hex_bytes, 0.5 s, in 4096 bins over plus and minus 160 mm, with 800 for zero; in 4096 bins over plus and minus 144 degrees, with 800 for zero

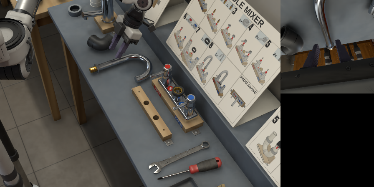R -88 1038 1059, -46 85 -24, 48 1 -88, 41. Base. Camera 1108, 0 77 64, 100 0 0

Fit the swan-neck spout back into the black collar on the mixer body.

84B8048818007FE804A06800800800
